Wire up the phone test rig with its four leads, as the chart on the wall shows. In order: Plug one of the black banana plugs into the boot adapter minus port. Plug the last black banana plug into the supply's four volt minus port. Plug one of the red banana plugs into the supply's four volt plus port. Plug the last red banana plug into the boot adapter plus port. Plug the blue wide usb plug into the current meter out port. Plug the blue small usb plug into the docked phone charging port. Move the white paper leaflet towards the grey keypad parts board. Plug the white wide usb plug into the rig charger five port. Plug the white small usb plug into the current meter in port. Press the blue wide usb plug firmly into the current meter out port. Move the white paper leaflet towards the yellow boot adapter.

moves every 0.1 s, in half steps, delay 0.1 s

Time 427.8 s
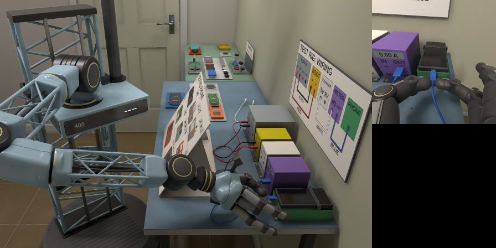C530 R558660419593537503503501400005t500483658i530594677m500512660r470594676e384604399

R506500501
hold
R508500499
hold
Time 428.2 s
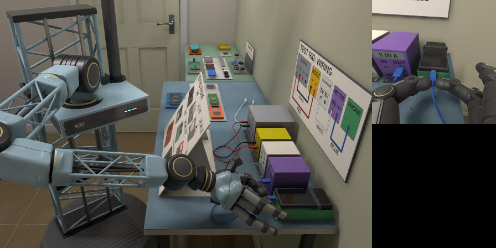C530 R558660419593537503503501400005t500483658i530594677m500512660r470594676e384603399

R508500501
R508502501
hold
R510502499
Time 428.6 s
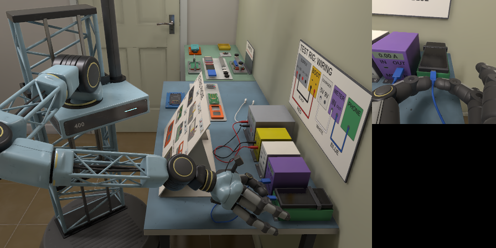C530 R558660419593537503503501400005t500483658i530594677m500512660r470594676e385603398

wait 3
Rt500512494m500482490r500501500
Rm500481489
Rt500512493
R512502499r500499500
hold
